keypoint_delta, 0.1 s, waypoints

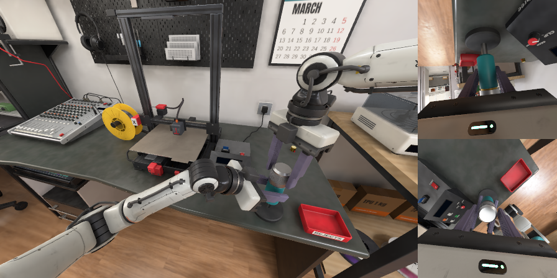R 199 299 274, 0 100 0, 38 0 -93, 62. L 208 371 276, 85 48 21, -24 0 97, 47. Base. Camera 1200, 0 55 83, 100 0 0

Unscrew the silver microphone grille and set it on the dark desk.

R500500500508499476490499522 L500500500503500488497499513 B500500500
